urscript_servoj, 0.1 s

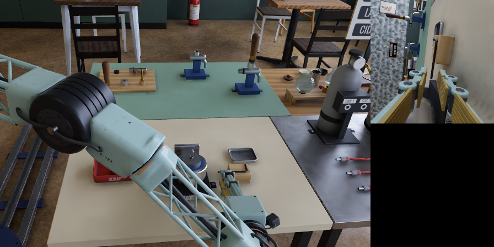R joints 28 90 40 -116 -101 -45, 968 -154 808, 5 98 -21, -1 -21 -98, 24. Torso joints 157. Base. Camera 727 -860 1484, 13 82 -55, 99 -12 5
servoj([0.4838, 1.5642, 0.6972, -2.0181, -1.7550, -0.7793])
rq_move(221)
set_torso([0.157])
set_base([0.000, 0.000, 0.0000])

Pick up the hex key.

servoj([0.4782, 1.5619, 0.7103, -2.0101, -1.7459, -0.7877])
set_base([0.000, 0.000, -0.0001])
